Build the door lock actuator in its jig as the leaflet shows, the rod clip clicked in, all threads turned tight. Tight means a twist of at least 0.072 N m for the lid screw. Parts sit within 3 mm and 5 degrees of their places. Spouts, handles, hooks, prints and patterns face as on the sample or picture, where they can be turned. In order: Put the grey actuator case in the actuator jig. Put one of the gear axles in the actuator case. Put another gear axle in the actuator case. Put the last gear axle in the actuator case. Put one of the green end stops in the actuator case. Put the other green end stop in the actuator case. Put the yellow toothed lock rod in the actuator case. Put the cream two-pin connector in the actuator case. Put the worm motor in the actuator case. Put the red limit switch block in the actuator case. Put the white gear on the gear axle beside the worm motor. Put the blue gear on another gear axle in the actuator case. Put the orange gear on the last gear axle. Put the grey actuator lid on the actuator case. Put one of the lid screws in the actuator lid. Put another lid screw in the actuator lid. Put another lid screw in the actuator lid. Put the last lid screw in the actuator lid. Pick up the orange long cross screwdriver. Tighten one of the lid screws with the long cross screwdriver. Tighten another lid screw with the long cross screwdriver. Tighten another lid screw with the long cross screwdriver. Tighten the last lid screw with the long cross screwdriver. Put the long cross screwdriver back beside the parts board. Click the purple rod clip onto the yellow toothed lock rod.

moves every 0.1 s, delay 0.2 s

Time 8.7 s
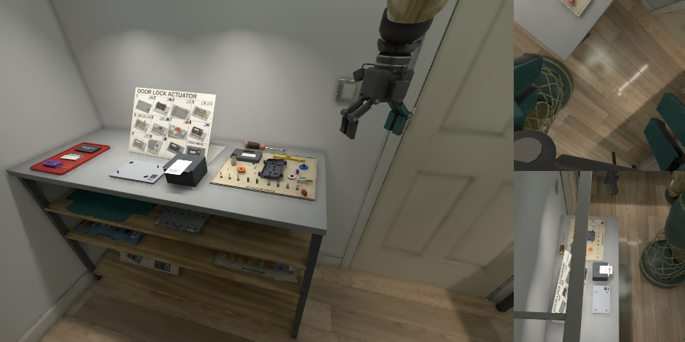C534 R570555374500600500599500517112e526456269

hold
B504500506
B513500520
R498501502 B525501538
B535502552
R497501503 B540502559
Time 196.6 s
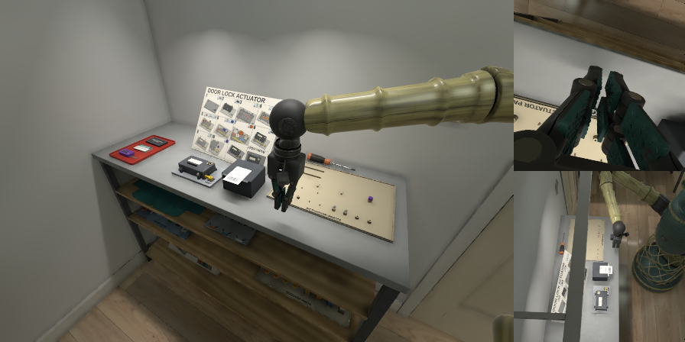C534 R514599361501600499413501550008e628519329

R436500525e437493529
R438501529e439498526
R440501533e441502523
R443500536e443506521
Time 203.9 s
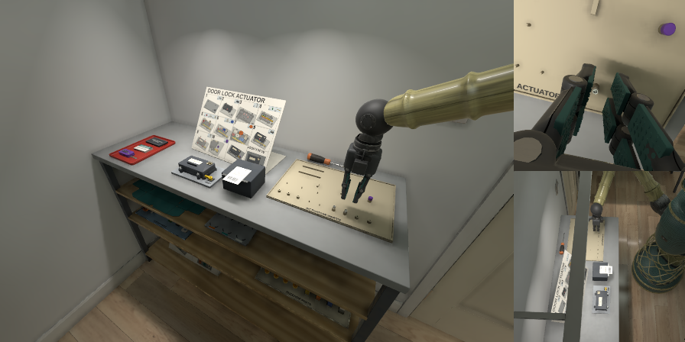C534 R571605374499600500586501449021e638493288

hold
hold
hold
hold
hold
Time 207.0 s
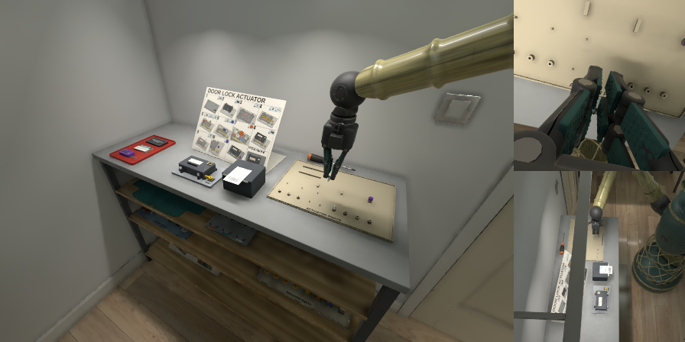C534 R553589385501600499586499449008e624486296

R441501533e451500539
R441501533e451503537
R442501532e451506535
R441501533e449508534
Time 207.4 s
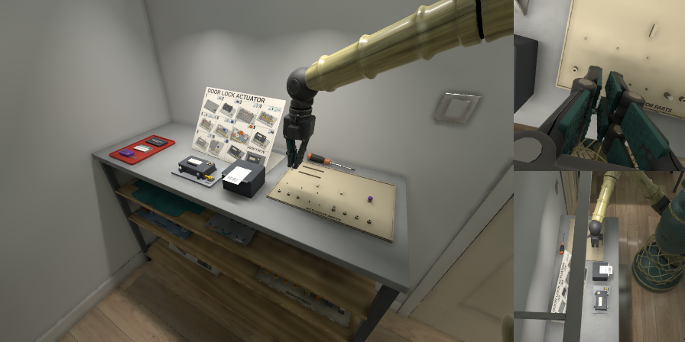C534 R528589399501600499586499449008e602484313

R441502534e449511532
R441501534e448514530
R442501533e449517528
R442501533e448520527
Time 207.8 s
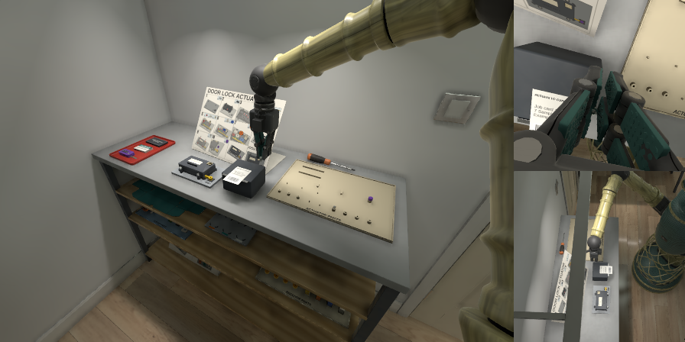C534 R503589414500600499586499449008e580487328

R442501533e447522525
R441502533e445526524
R443508532e446531523
R447515530e449535522
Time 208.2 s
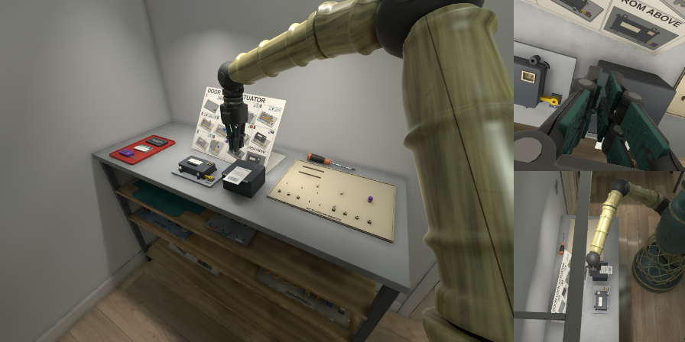C534 R478589428500600499586499449008e557495340

R462529522e463532518
R480539512e480525513
R494535505e493516509
R500525502e499509506
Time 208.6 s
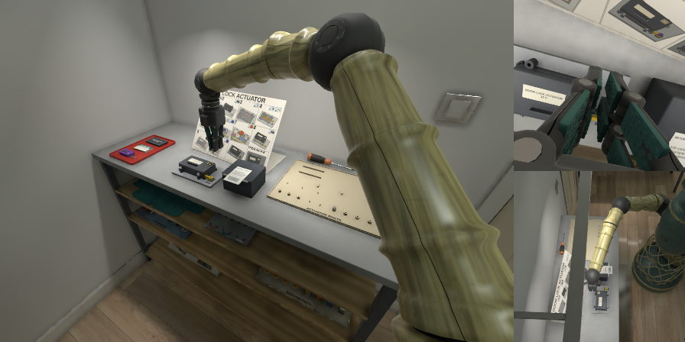C534 R459598438500600499586499450008e537509349

R501514500e501505503
R500506500
hold
R500500500
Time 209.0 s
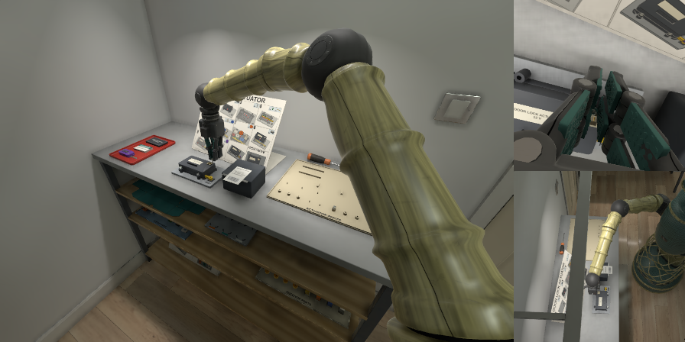C534 R458607439500600500586500449008e534514352

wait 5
R501500499
hold
hold
hold
R499502501
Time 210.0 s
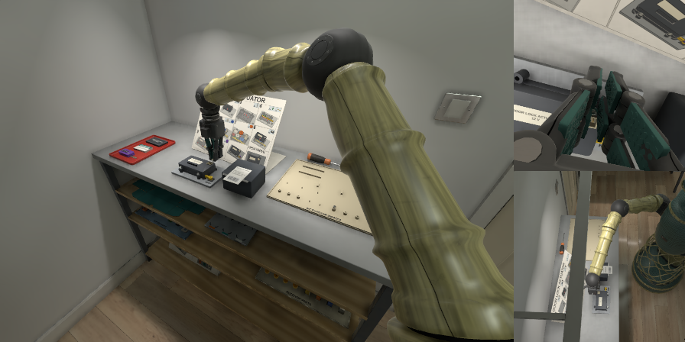C534 R458607439500600500586500449008e535514352

R498505502
R499507502
R500506501
R500505499
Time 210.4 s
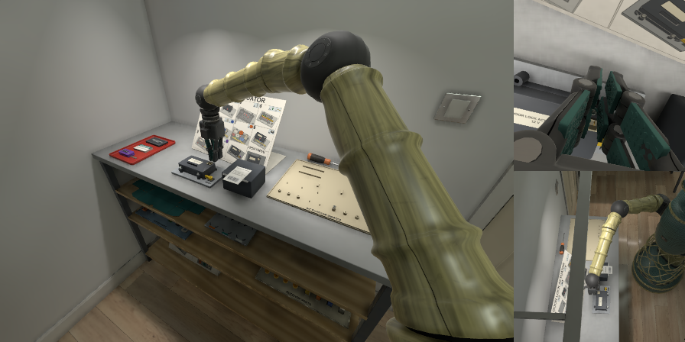C534 R458608440500600500586500449008e534515353

R500505499
hold
hold
R500502500
R501501501
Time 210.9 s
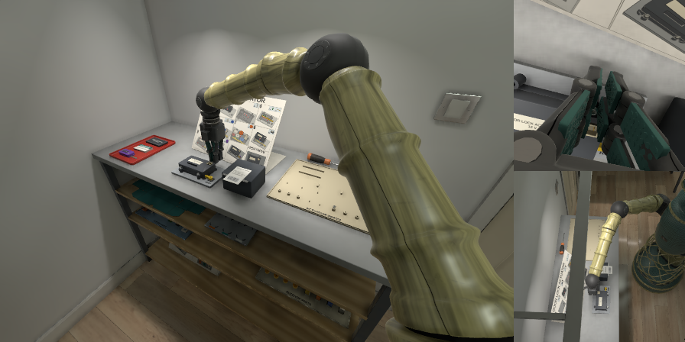C534 R458610440499600500586500449008e534516353

R500501501
R499501501
R498501499
R498501498
R500500498501500500500
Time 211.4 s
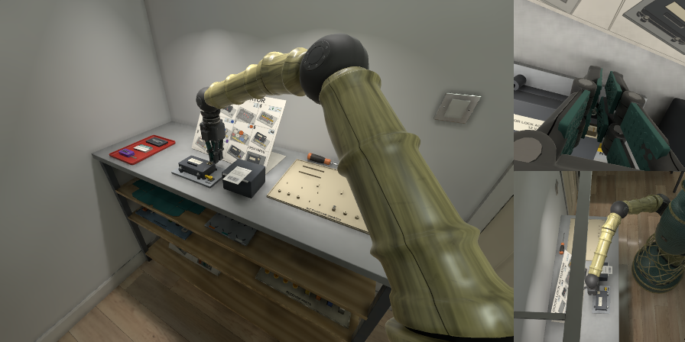C534 R458610440500600500586500449008e534516353

R501499498
R502499499
R501500500
hold
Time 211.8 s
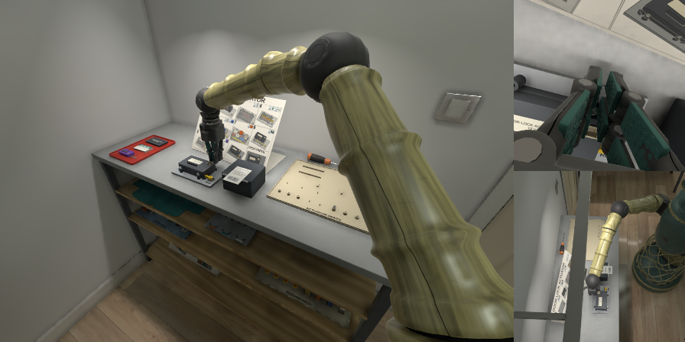C534 R458611440500600501586501449008e534515353

hold
R499500500
hold
hold
R500500499
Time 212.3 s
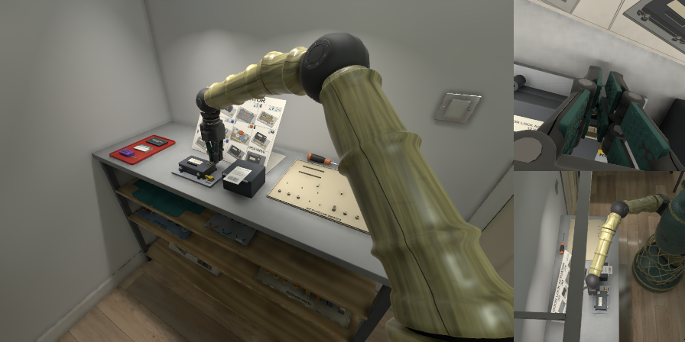C534 R458611440500600501586501449008e534516353

hold
R500502500
R500503500500500500510
R500502500500500500506
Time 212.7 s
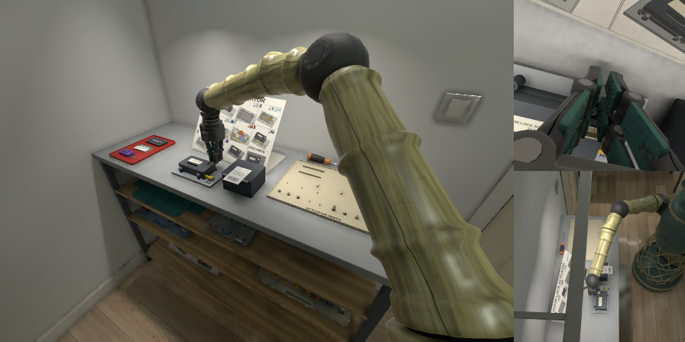C534 R458611440500600501586501449008e534516353

hold
hold
hold
R500496500
